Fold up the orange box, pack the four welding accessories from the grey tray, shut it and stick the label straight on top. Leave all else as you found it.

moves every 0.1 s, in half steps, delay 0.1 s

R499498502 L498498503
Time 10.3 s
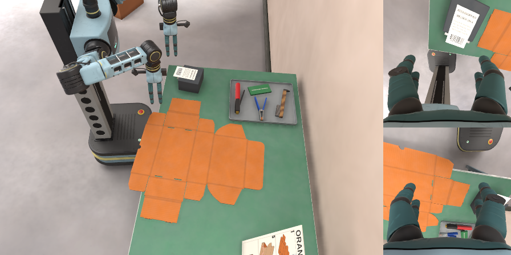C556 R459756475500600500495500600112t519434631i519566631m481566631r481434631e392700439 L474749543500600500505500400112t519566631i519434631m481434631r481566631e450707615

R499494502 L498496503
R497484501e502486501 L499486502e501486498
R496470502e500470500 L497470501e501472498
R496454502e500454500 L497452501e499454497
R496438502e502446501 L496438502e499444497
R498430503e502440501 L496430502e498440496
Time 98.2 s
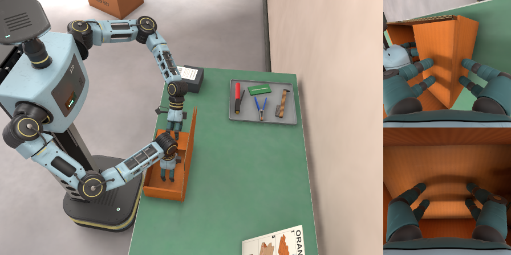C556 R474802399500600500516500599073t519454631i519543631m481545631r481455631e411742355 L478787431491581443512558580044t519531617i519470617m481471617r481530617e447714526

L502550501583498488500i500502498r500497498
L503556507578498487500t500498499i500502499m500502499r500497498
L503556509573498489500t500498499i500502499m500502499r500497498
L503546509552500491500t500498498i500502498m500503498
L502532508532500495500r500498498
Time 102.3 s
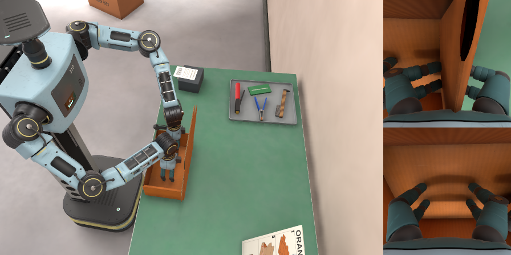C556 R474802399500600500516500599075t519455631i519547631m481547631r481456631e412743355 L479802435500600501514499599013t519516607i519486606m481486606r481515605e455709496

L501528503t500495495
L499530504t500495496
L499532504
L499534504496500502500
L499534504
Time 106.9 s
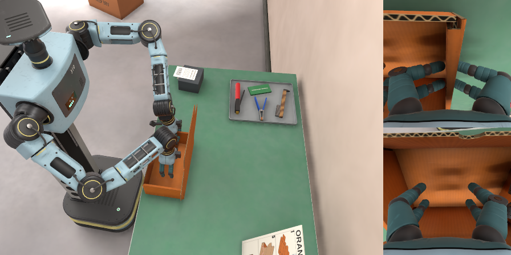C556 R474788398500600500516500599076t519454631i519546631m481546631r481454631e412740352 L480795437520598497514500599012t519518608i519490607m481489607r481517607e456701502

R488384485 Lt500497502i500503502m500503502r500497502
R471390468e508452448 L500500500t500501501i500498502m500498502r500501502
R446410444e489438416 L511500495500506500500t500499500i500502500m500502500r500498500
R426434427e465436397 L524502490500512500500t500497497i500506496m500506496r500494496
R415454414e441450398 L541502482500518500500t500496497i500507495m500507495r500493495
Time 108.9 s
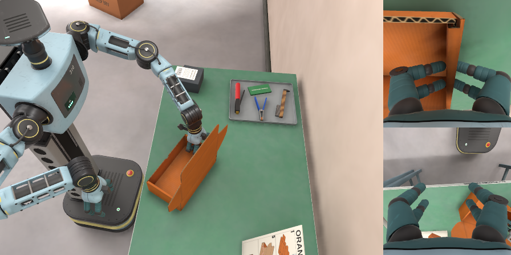C556 R420751344501600501516499599077t519453631i519547631m481547631r481453631e351688314 L507793421517598488555501584012t519518608i519490607m481489607r481517607e453712483

R497498501 L481420514t500503501i500489501m500490501r500504501
L473408515502498501500
L439404522502490504500
L398404530505482511500e502422569
L358416540506476513500e496418577
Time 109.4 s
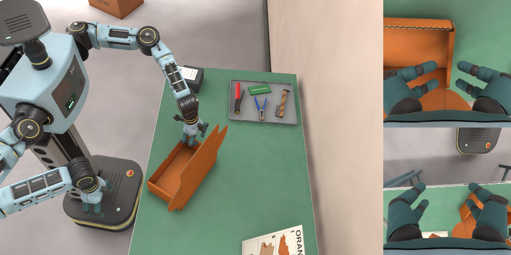C556 R420751344500600501516499599077t519453631i519547631m481547631r481453631e350687314 L502777423517598489553501585030t519523609i519477609m481477608r481523609e456700491

L330430545506474516500e490424575
L316440548506472516500e486434568
L312442550506472516500e482440563
L312440550506474516500e480446552
L315436549506474516500e479448546
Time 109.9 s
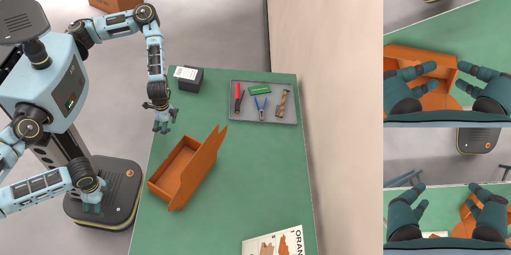C556 R420751344500600501516499599077t519453631i519547631m481547631r481453631e350687314 L470764432510599494537502593030t519523609i519477609m481477608r481523609e454685506

L316448548508472517500
L325462546508470517500
L369480537507476514500
L422490523
hold
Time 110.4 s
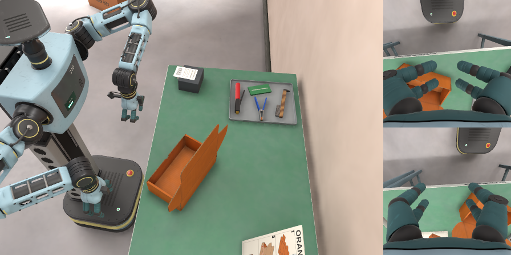C556 R420751344500600501516500599077t519453631i519547631m481547631r481453631e350687314 L438755440502600499520501598030t519523609i519477609m481477608r481523609e451678512

hold
hold
hold
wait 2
L498500503
R496498502 L497500505
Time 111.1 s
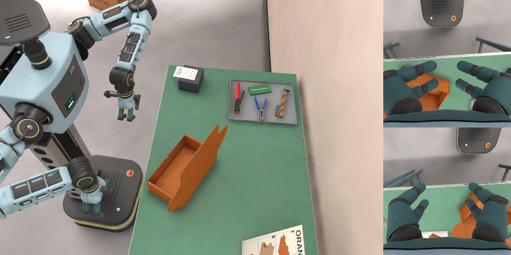C556 R420751344500600500516500599077t519453631i519547631m481547631r481453631e350687314 L435755441500600500518500598030t519523609i519477609m481477608r481523609e451677512

hold
hold
hold
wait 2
R498500503500498500500
R499502512506494499500
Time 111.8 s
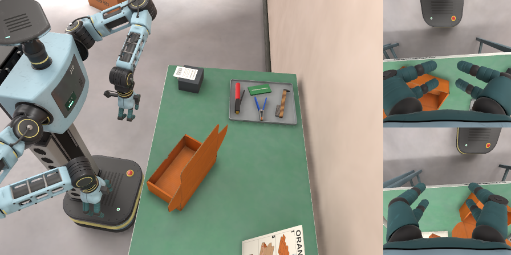C556 R420750344500600500516500599077t519453631i519547631m481547631r481453631e349687314 L435755441500600500518500598030t519523609i519477609m481477608r481523609e451678513

R502502523512486496500
R505502535521478495500
R511502548528468490500
R515500561537460484500
R523496571544454477500
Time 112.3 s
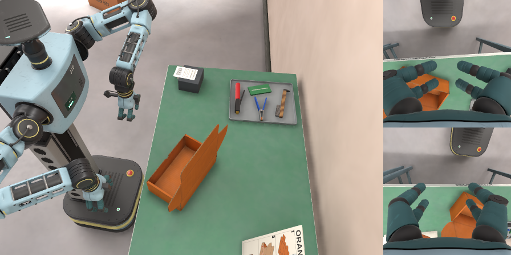C556 R421751350502599512503488599077t519453631i519547631m481547631r481453631e349687314 L435755441500600500518500598030t519523609i519477609m481477608r481523609e451678513

R530488578549452466500
R539478582554450455500
R551466582555452440500
R564454574552456429500
R576442558547466416500
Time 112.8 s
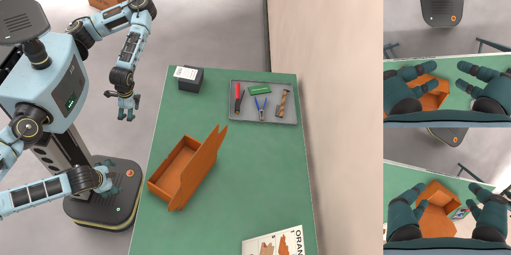C556 R428748366518587547464461585077t519453631i519547631m481547631r481453631e348687315 L435755441500600500518500598030t519523609i519477609m481477608r481523609e451678513

R588432537537478405500
R599426506526492397500e482504505
R605428472511508394500e482502505
R608436435493526396500e482504505
R602452398474544406500e484506506
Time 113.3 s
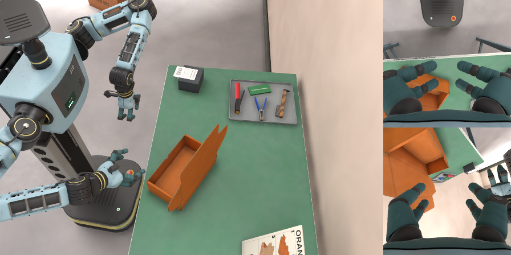C556 R448734370556551566434480572077t519453631i519547631m481547631r481453631e345688315 L435755441500600500518500598030t519523609i519477609m481477608r481523609e451677513

R589472360455560419500e481508507
R572498324442574442500
R549528297446592473500e489522502
R525556298471604507500e499532497
R501578320504608534500e507540493
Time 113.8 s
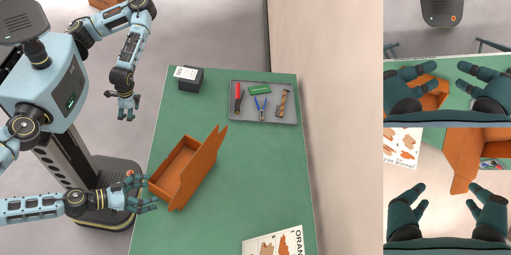C556 R465731339593530520471528592078t519453631i519547631m481547631r481453631e341690316 L435755441500600500518500598030t519523609i519477609m481477608r481523609e451678513

R478594353526602554500e522544488
R456592379535594567500e528538487
R434580398532580577500e531528487
R411564417528562584500e527518492 L498500503
R392542435526544590500e519514496
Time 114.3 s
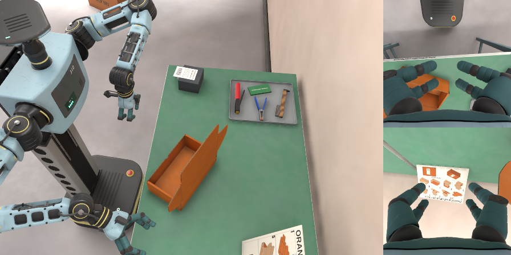C556 R459747309572563471526514596078t519453631i519547631m481547631r481453631e344697315 L435755441500600500518500598030t519523609i519477609m481477608r481523609e451678513

R379520450527526588500e511510498
R371500462528510584500e504510501
R372484472530498573500
R378474481531490564500
R390468489532486553500
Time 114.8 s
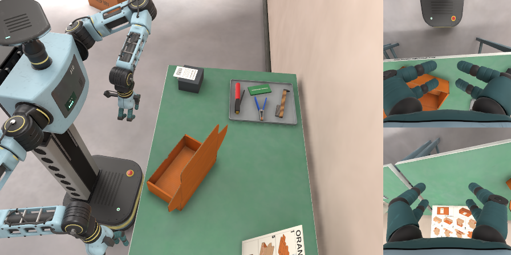C556 R434751299524595478531514594078t519453631i519547631m481547631r481453631e345699315 L435755441500600500518500598030t519523609i519477609m481477608r481523609e451678513

R407468495530484542500
R425470500528486531500
R446476502522488522500
R466482504
R481490504507496507500
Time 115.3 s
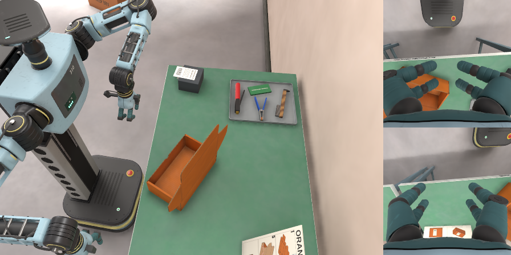C556 R418746299502600498519502598078t519453631i519547631m481547631r481453631e342699316 L435755441500600500518500598030t519523609i519477609m481477608r481523609e451678513

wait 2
R499498502500500500500
R499498502
hold
B501501498
B505506491
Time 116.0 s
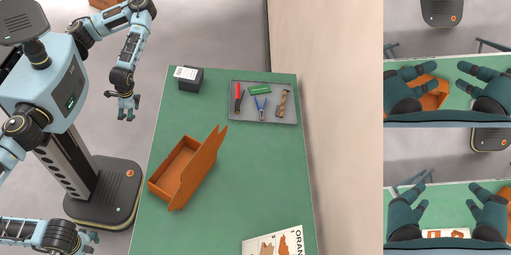C556 R417746299500600500518500598078t519453631i519547631m481547631r481453631e342699316 L435755441500600500518500598030t519523609i519477609m481477608r481523609e451678513

B512513479
B520522466
B528530453
B535537443
B541542434
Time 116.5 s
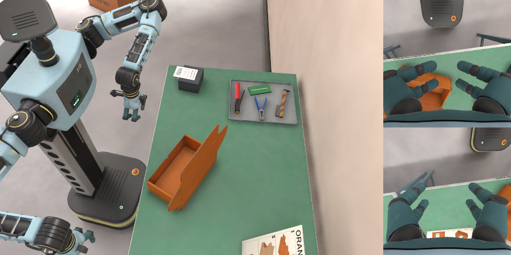C556 R412746301500600500527500596078t519453631i519547631m481547631r481453631e340699324 L443755441500600500527500596030t519523609i519477609m481477608r481523609e466678511

B545546427
B548548422
B549549421
B548548422
B546546426
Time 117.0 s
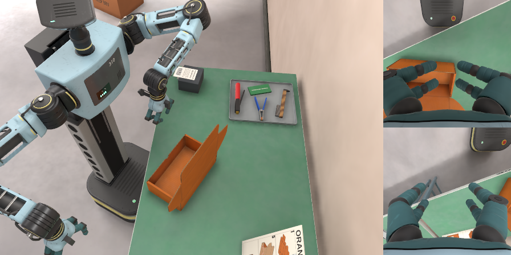C556 R402745309500600500551500586078t519453631i519547631m481547631r481453631e339699350 L469755436500600500551500586030t519523609i519477609m481477608r481523609e508678498

B542543431
B537538440
B531532449
B523525461
B515517474
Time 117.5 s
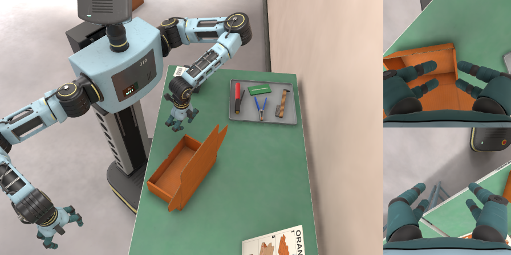C556 R396745318500600500570500572078t519453631i519547631m481547631r481453631e343699374 L490756426500600500570501571030t519523609i519477609m481477608r481523609e543678477

B507508488
hold
hold
hold
hold
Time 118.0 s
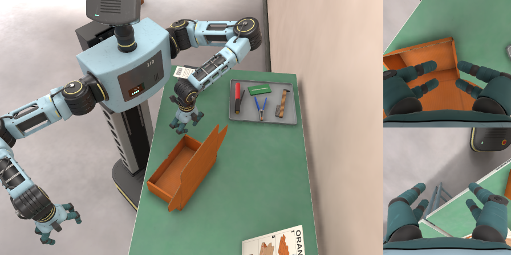C556 R394745320500600500573500568078t519453631i519547631m481547631r481453631e344699378 L493755424500600500573500568030t519523609i519477609m481477608r481523609e549677472

hold
hold
hold
hold
Lt500501502i500499502m500499502r500501502
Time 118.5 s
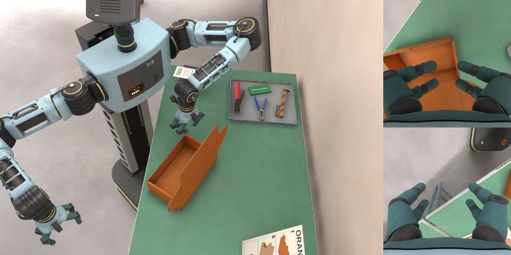C556 R394746320500600500573500568078t519453631i519547631m481547631r481453631e344699378 L494755424500600500573500568030t519523609i519477609m481477608r481523609e549678472

Lt500509511i500492511m500491511r500508511
Lt500522519i500477520m500476520r500523520
Lt500535519i500464520m500464520r500536520
Lt500534512i500466513m500466513r500535513
Lt500522504i500479505m500479505r500522505
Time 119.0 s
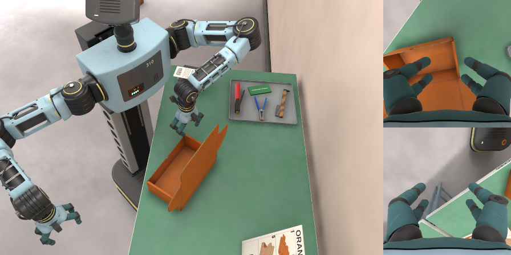C556 R394746320500600500573500568078t519453631i519547631m481547631r481453631e344699378 L494755424500600500573500568069t519544627i519458627m481458626r481541626e549678472

Lt500510500i500488500m500488500r500512500
R501498503 Li500495500m500495500r500505500
hold
Rt500499500
Rt500495501i500505501m500505501r500495501
Rt500492501i500511501m500511501r500489501
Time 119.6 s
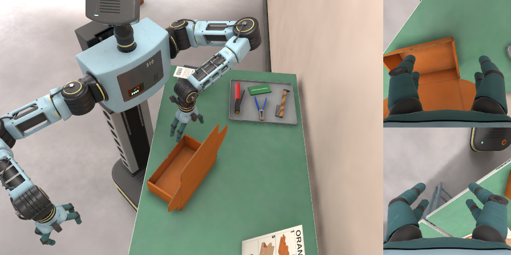C556 R394746320500600500573500568078t519453631i519547631m481547631r481453631e345699378 L494755424500600500573500568112t519566631i519434631m481434631r481566631e549678472

Rt500486501i500516501m500515501r500485501
Rt500486499i500511500m500514499r500486499
Ri500510499m500510499r500490499
Rt500495499
hold
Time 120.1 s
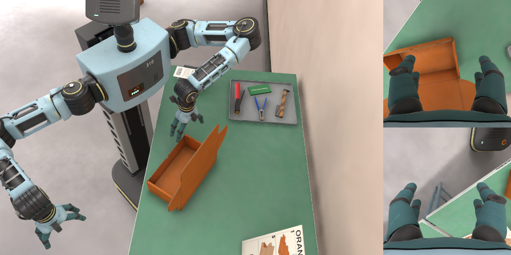C556 R394746320500600500573500568112t519436631i519563631m481565631r481436631e345699378 L494755424500600500573500568112t519566631i519434631m481434631r481566631e549678472

hold
L534492521500514500500t500490500i500510500m500509500r500490500
L568486538500528500500t500488500i500512500m500512500r500488500
L602498556500536500500t500489500m500511500
L616516568500536500500t500489499i500510499m500511499r500490499
L620534573500532500500t500489500i500511500m500511500r500490500e520538639
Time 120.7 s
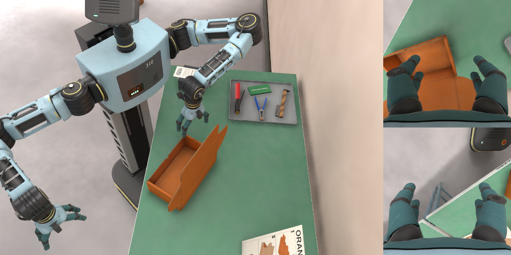C556 R394746320500600500573500568112t519434631i519566631m481566631r481434631e344699378 L501754427500600500580501560095t519555631i519444632m481444631r481556632e552679482

L618542575501530498500t500488500i500511500m500511500r500489500e510540639
L617546576501528498500t500488500i500512500m500512500r500488500e496542632
L616546578501528498500t500488500i500511500m500511500r500489500
L617546581501528498500t500489500i500511500m500511500r500489500
L616542582501528498500t500495500i500510500m500510500r500489500
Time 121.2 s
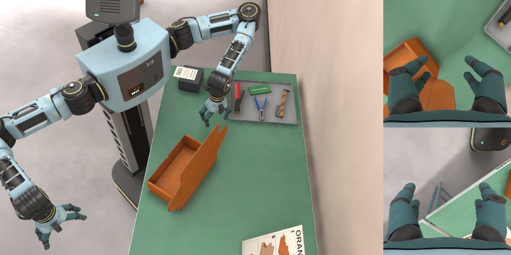C556 R394746320500600500573500568112t519434631i519566631m481566631r481434631e344699378 L525762441499600499591501542062t519538631i519459631m481459631r481541631e555687509

L616540585502528497500t500496500i500505500m500505500r500495500
L617536588502528497500i500505500m500504500r500495500
L618532589502528497500t500495499i500505499m500505499r500495499
L618530589501526498500t500499500i500501500m500501500r500499500
L620528587501526498500i500501500m500501500r500499500
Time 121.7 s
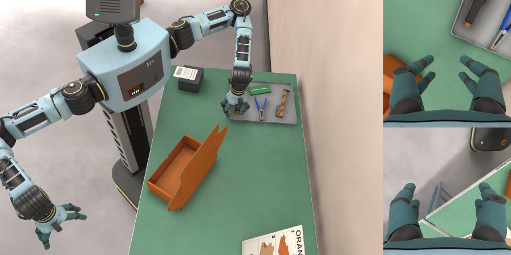C556 R394745320500600500573500568112t519434631i519566631m481566631r481434631e345699378 L548769456499600499597501524045t519530631i519469631m481469631r481531631e547697531

L619530585501526498500
L620534583501528498500t500501500
L620540580501530498500
L611554575499532497500
L598564566501534496500
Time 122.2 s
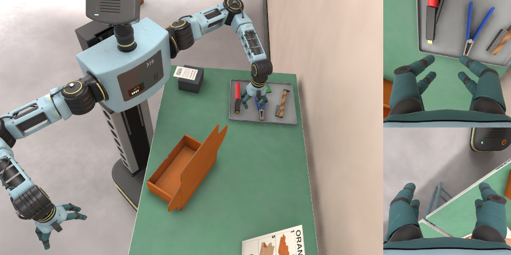C556 R395745320500600500573500568112t519434631i519566631m481566631r481434631e345699378 L571775472499600500600501505045t519530631i519470631m481469631r481531631e542701540

L568554546501526496500
L539534528
hold
L504504505501504498500
hold
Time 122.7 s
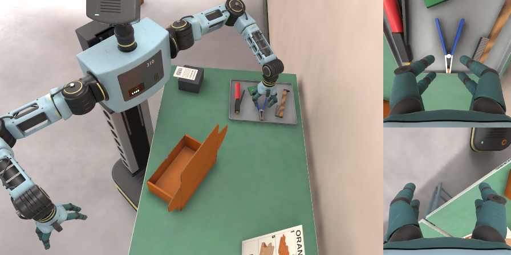C556 R395745320500600500573500568112t519434631i519566631m481566631r481434631e345699378 L584784480500600500599500490045t519531631i519470631m481470631r481530631e543701538

hold
hold
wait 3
L498498499
hold
hold
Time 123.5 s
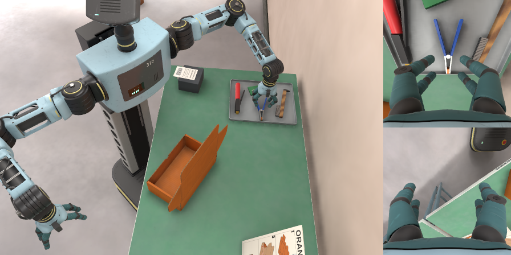C556 R395745320500600500573500568112t519434631i519566631m481566631r481434631e345699378 L585784480500600500599500489045t519531631i519470631m481470631r481530631e543701538

hold
hold
L501526503
L502552501500498500500
L502574501
L502580501
